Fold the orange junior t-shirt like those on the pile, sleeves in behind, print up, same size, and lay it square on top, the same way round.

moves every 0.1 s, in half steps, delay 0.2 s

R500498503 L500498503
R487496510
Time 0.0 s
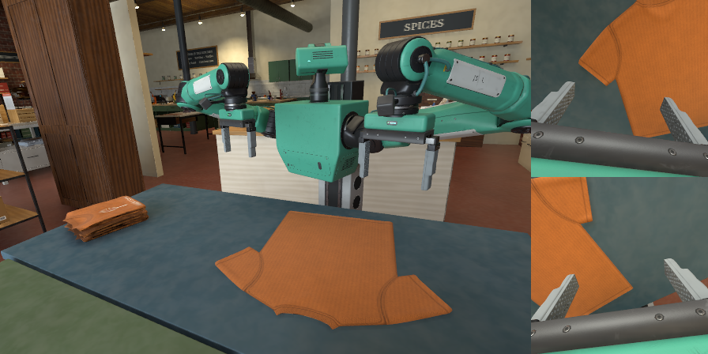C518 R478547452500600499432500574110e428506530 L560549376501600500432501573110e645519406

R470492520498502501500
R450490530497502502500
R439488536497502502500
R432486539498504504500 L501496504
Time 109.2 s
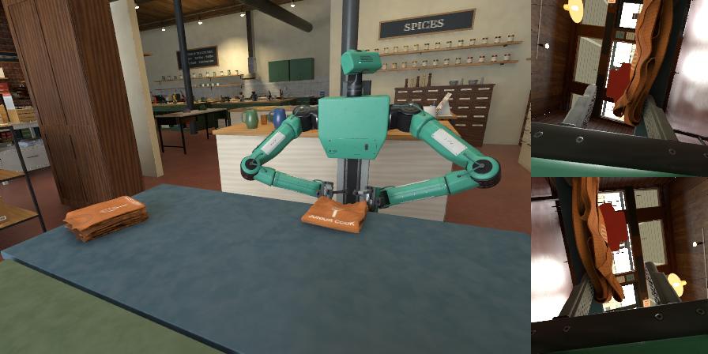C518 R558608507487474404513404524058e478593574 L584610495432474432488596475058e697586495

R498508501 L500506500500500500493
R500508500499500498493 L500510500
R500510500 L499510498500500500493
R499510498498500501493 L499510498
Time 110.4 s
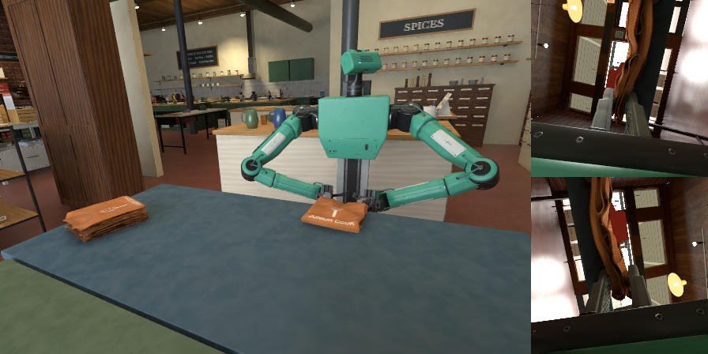C518 R557612506487473404513404525016e479594574 L584613494432474432488596475016e697587495

L500498500500500500497
R500498503500500500496
L500498503500500500497
hold
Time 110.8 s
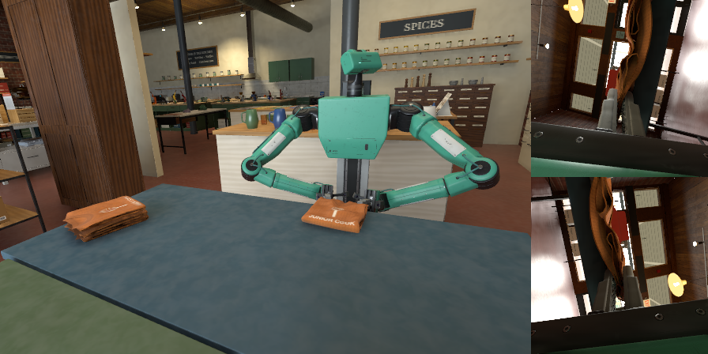C518 R557612506487474404513404525007e479594574 L584613494432474432488596475007e696587495

hold
R500498500500500500497
Re500494493
hold
hold
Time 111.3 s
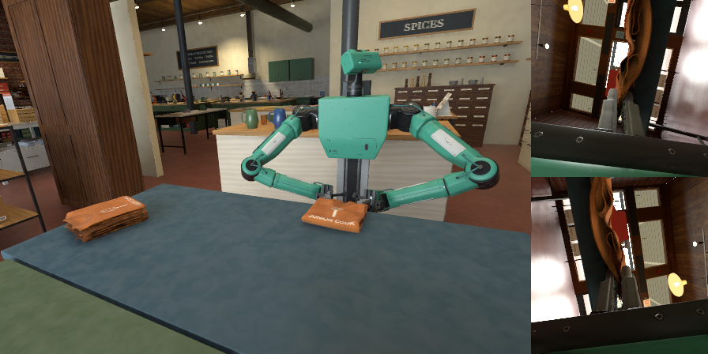C518 R557612506487474404513404525007e479594574 L584613494432473432488596475006e696587495

R501490502503500498500 L500490503505500496500
R501482502509500496500 L500484503509500496500
R500478503512500493500 L501478502514500495500
R500476503512500493500 L500476500514500495500
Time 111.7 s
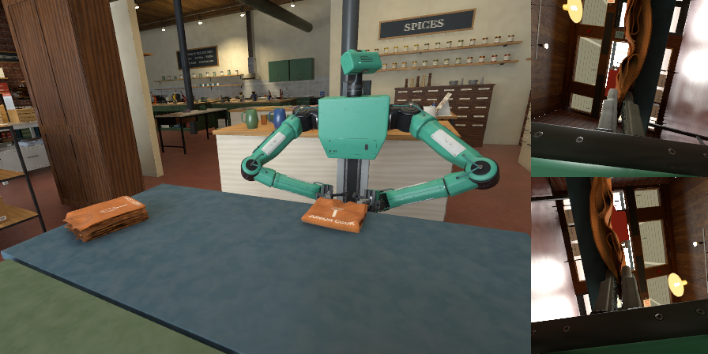C518 R557610506487475404512403523007e478593574 L584612494432476431489597477006e697586494

R500472500514500492500 L500472500514502492500
R502470499514498492500 L500472500514502492500
R499468498516498491500e488476494 L500468500517500492500e507468490
R498466497517500490500 L499466498518500491500e502466489
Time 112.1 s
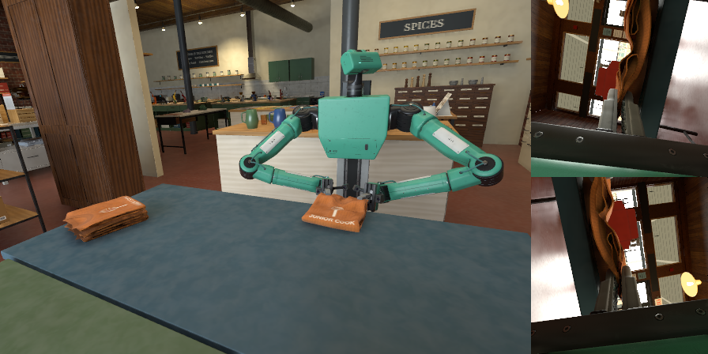C518 R557606506486486402507401513006e476590574 L584607494430486430493599487006e700581493

R496462495518500491500 L496462495520500490500e506462488
R495462494520500490500 L495462494520500490500e506460488
R496458491522500489500 L495458494522500489500e504454485
R494456489522500489500 L496454491522500489500e504448485
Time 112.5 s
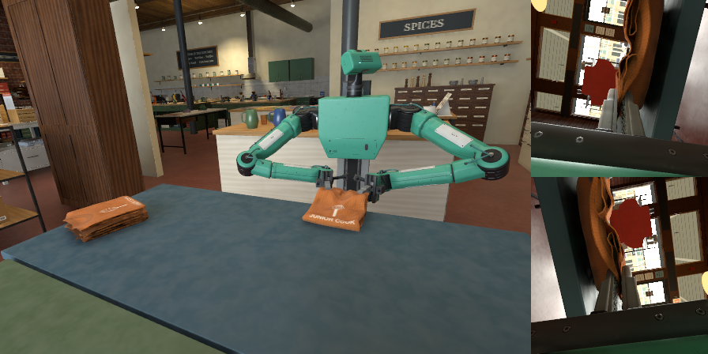C518 R557599505486499401501400501006e474584573 L583601493430500428500600500006e701574491

R493452488522500489500 L494454489523500487500e499444486
R492452486523500487500 L492452486524500489500e499438486
R491450484526500488500 L491452484524500489500e499434486
R490450483524500489500 L490450483524500489500e500432487
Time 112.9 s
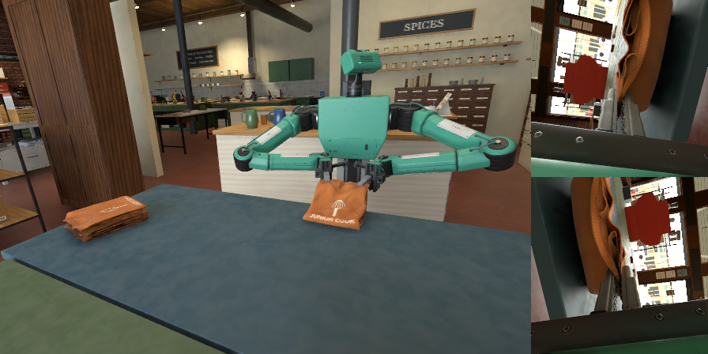C518 R555590502486516402492401485006e471577571 L582592490431517430508598516006e701562488

R490450480523500487500 L488450481525500486500e499428488
R487452477525500486500 L487450480525502486500e500426493
R486452475526500488500 L489452478525500486500e498428494
R486452475526500488500e495466496 L487452477526500488500e497428500
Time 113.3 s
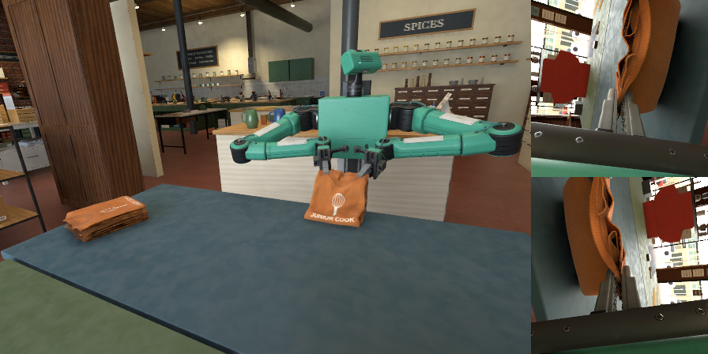C518 R553580498489533406484406469006e469566568 L580582486433534434516593532006e701548486

R488452474525500486500e498458494 L486454475526500488500
R487456472525500486500 L486454475526500488500
R485454474526500488500 L488454474526500488500
R486454475526500488500 L486454475526500488500
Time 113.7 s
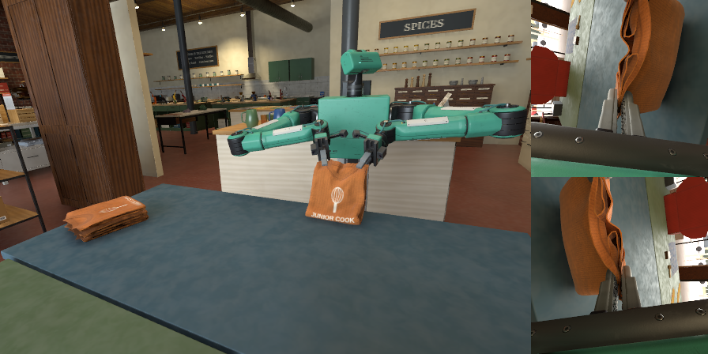C518 R550570492492551414476415452006e467557567 L577572480437551442524584548006e700534486

R486452475523500487500 L486454475525500486500
R486454475523500487500 L487454477525500486500
R486454475523500487500 L489454478523500487500
R487454477522500489500 L490454480522500489500
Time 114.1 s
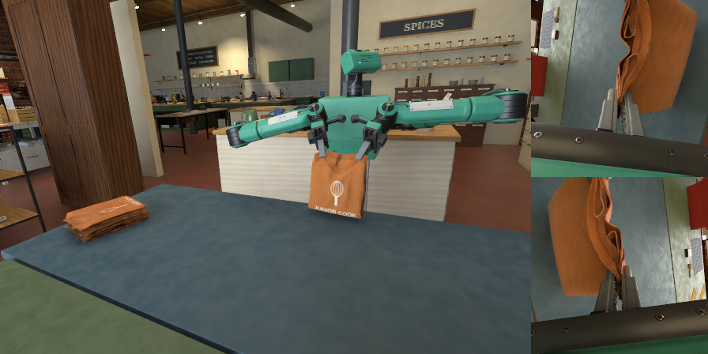C518 R547561486497565424469428438006e468549565 L574562474442566452531572562006e697523486

R490454480520500490500 L491454482520500490500
R492454483520500490500 L491454484521500492500e476472501
R493454488518500491500 L492454489521500492500e473472501
R494452489518500491500 L494452489518502491500
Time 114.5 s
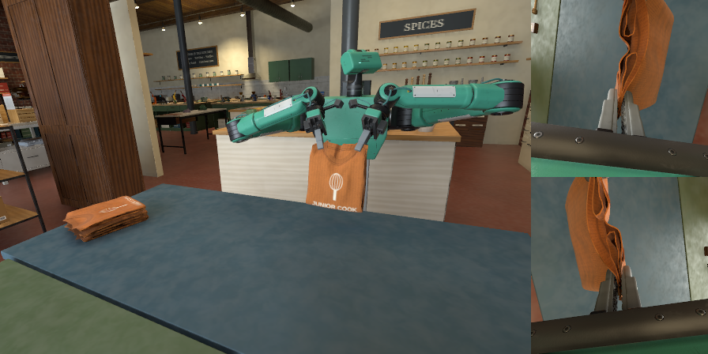C518 R545552482503576436464441428006e470543562 L572553469448577463536559572006e693517486

R495452494517502492500 L496452495516502491500
R499454496514500492500 L498452497514500492500
R499454498511500494500 L498454501511500494500
R498454501509500496500 L501454502509500496500
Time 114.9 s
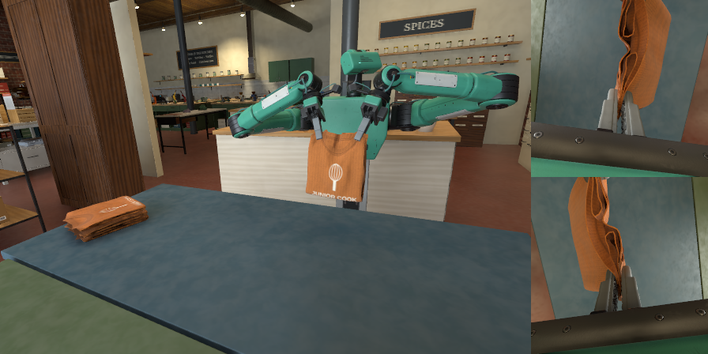C518 R544542479508584446461453421006e473537558 L570544467452584474539547579006e688512486

R501454502508500497500 L501456502508500497500
R502458503508500497500 L502458503508500497500
R502462503505500496500 L501460504508500497500e485482504
R501464504505500496500 L501464504505500496500e486480505
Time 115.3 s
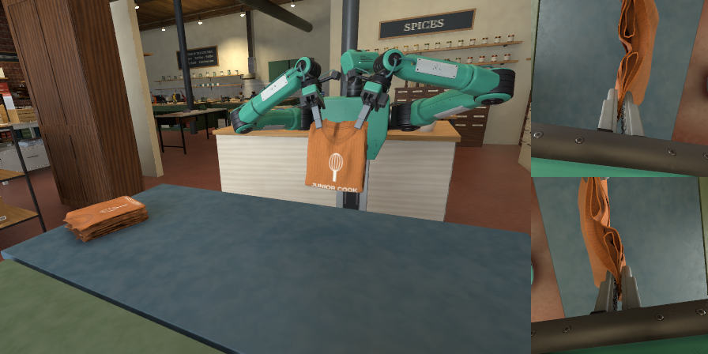C518 R544533479511587451460459418006e476532556 L570535467455587479541541582006e685509487

R501478504 L501478504
R500490503 L501492504502500499500
L501496502
hold
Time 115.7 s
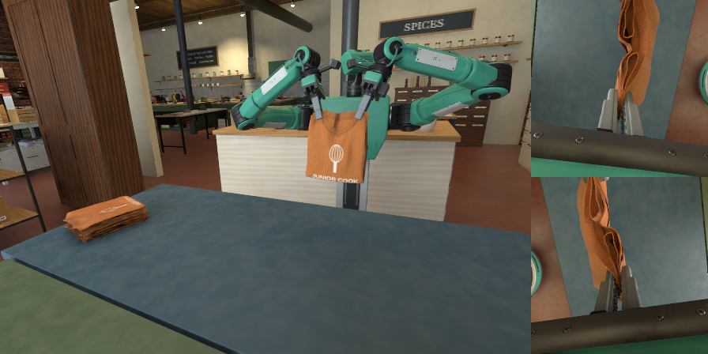C518 R544527479512588454459462417006e477529555 L570529467457588482542538583006e684506488

hold
hold
hold
hold
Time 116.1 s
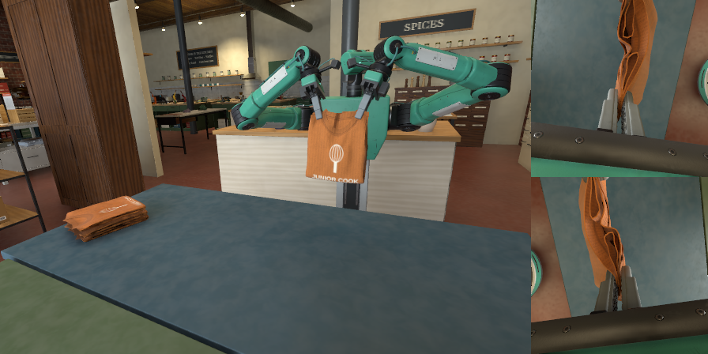C518 R544528479512588454459462417006e477529555 L570529467457588482541537583006e683506488

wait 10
B500499500
B499495500
B499490501
B498484501
L496498505 B498478501
B497472501
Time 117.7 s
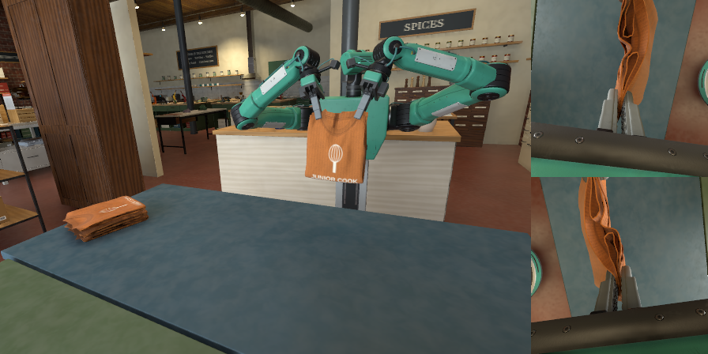C518 R542527480512588454459462417006e474529557 L569529468456588482541537583006e681506490

B496467502
B495463502
B495458502
B495453502
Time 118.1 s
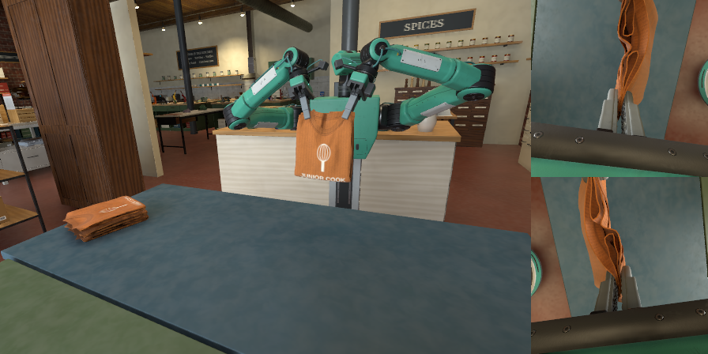C518 R532528485512588454459462417006e462529562 L558529473457588482541537583006e669506496

B495449503
B494445503
B493441503
B492437503
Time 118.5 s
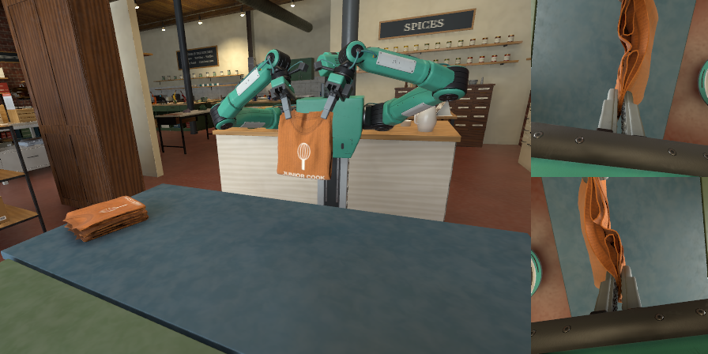C518 R515528494513588454460462417006e444529570 L542529482457588482540537584006e652506506

B492434503
B492431503
B492428503
B492426504
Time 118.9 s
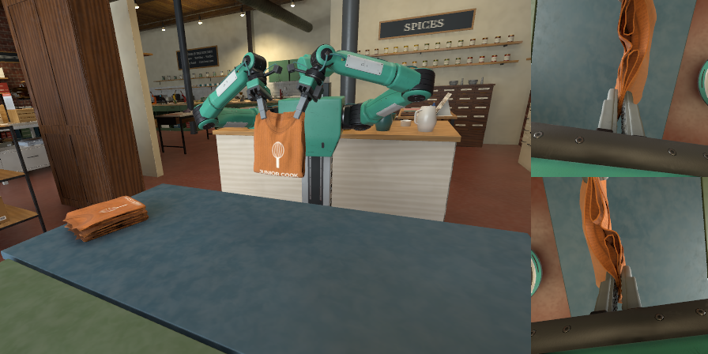C518 R492527505513588454461462416006e420529582 L519529494457588481540537584006e628506519

B492425504
B492424504
B491423503
B491422504
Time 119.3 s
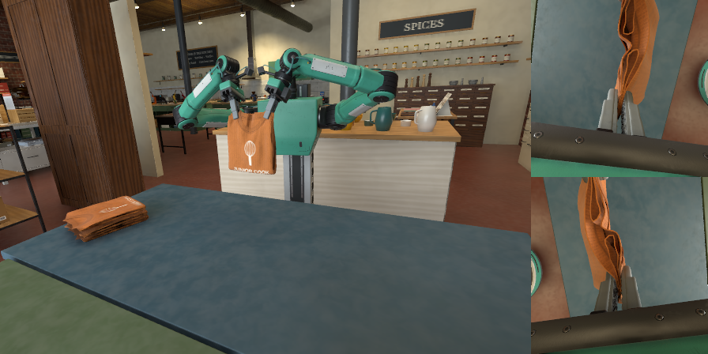C518 R466528518514588454462462416006e393529594 L493529507457588481539537584006e602506533

B491422504
B492422504
B492424503
R501498502 B492425503
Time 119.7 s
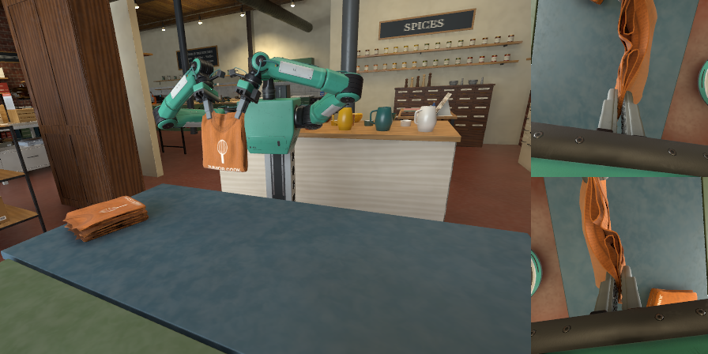C518 R438527531514588454463462415006e364529606 L465529520457588480538537585006e574506548

B491426504
B492428504
B492432504
B493434503
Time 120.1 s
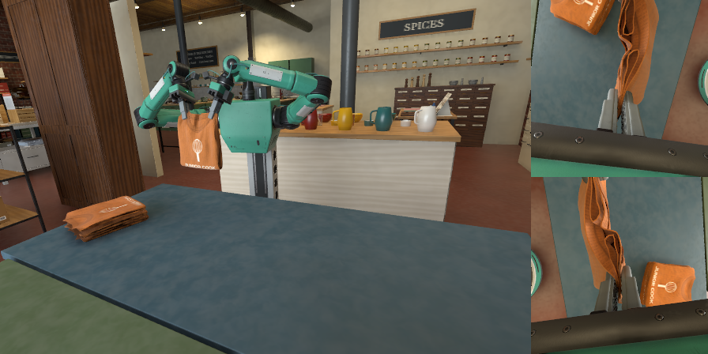C518 R411528543515588454463462415006e337529617 L438529533458588480537537585006e547506561

B493437503
B493440503
B493444503
B494448502
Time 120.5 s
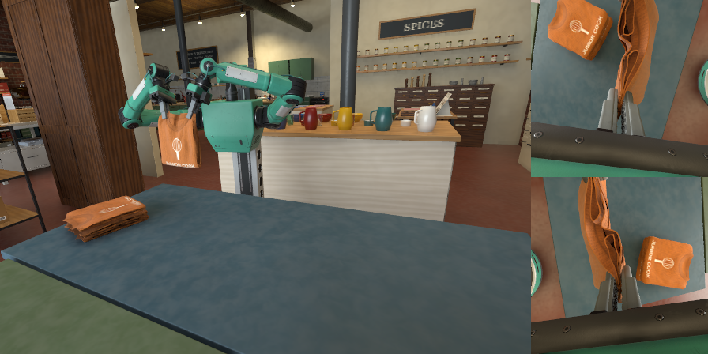C518 R387528554515588455464462415006e313529627 L415529543458588479536537585006e524506573

B495453502
B495458502
B496463502
B496468502
